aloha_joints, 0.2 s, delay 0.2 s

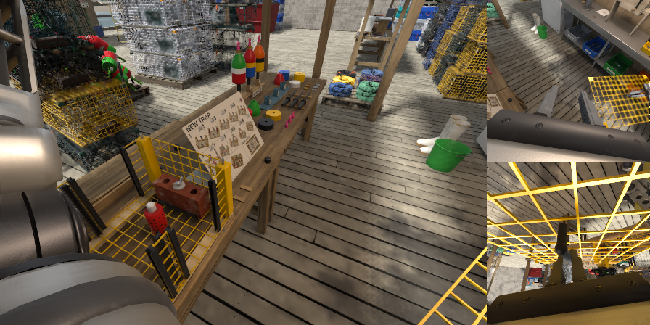R joints 105 109 -100 117 -55 68 107, 339 -361 1077, 37 62 -69, -92 33 -19, 11. L joints 153 49 -105 94 -58 71 13, 445 162 1424, 63 -44 -64, -59 -81 -3, 40. Torso joints 465. Base. Head 40 38. Camera 108 56 1351, 60 50 -62, 64 -77 0
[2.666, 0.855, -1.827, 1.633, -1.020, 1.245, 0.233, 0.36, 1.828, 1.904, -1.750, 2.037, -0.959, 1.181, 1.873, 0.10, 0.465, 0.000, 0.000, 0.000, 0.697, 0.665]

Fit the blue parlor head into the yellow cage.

[2.668, 0.854, -1.830, 1.638, -1.025, 1.244, 0.245, 0.36, 1.828, 1.906, -1.747, 2.037, -0.956, 1.181, 1.874, 0.00, 0.466, -0.111, -0.013, 0.228, 0.695, 0.665]
